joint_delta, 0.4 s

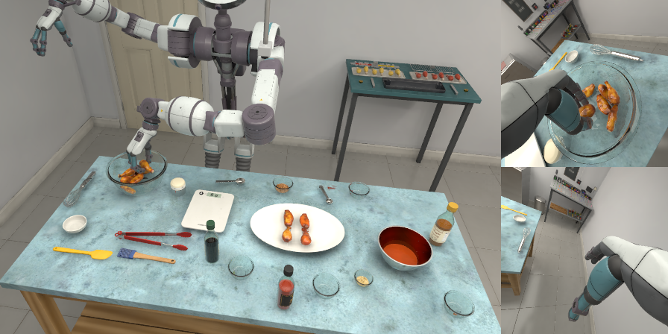R joints 111 131 -67 116 94 -86 5, 192 -740 449, 1 0 -100, 94 -34 1, 119, tips 21 -14 152, 30 130 154, 6 130 155. L joints 87 10 -96 112 48 -83 84, 480 -226 105, -14 5 -99, -92 36 15, 29, tips 22 -33 153, 30 -82 154, 5 -83 155. Torso joints 561. Base. Camera 1605 469 1060, -78 -16 -61, -22 97 3

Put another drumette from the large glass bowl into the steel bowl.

R500500501500500500500500t500500500i500500500m500500500 L538543523535498501486485t500492498i500505499m500504499 B500500500
